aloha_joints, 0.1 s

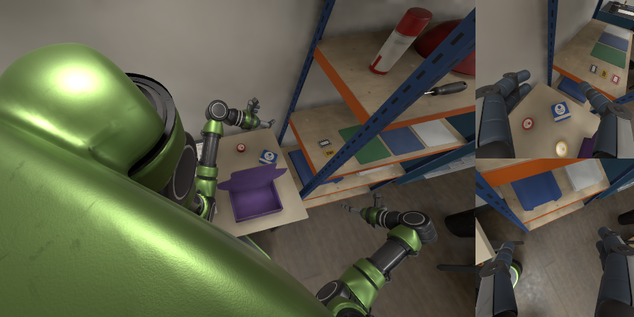R joints 13 8 91 36 -102 37, 580 -244 180, 52 8 -85, 53 -81 25, 126, tips 0 -75 146, 12 74 147, -12 74 147. L joints 31 -3 120 66 -92 48, 560 311 371, 86 -7 -50, -9 -100 0, 75, tips 0 47 146, 12 -46 147, -12 -46 147. Torso joints 817. Base. Head 41 62. Camera 82 43 984, 35 31 -88, 66 -75 0
[0.546, -0.053, 2.093, 1.147, -1.604, 0.846, 0.60, 0.000, 0.047, 0.146, 0.012, -0.046, 0.147, -0.012, -0.046, 0.147, 0.229, 0.133, 1.596, 0.629, -1.777, 0.644, 1.00, 0.000, -0.075, 0.146, 0.012, 0.074, 0.147, -0.012, 0.074, 0.147, 0.817, 0.000, 0.000, 0.000, 0.717, 1.080]

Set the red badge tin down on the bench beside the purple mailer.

[0.546, -0.053, 2.093, 1.146, -1.604, 0.847, 0.60, 0.000, 0.047, 0.146, 0.012, -0.046, 0.147, -0.012, -0.046, 0.147, 0.229, 0.133, 1.595, 0.629, -1.777, 0.644, 1.00, 0.000, -0.075, 0.146, 0.012, 0.074, 0.147, -0.012, 0.074, 0.147, 0.817, 0.000, 0.000, 0.000, 0.722, 1.081]
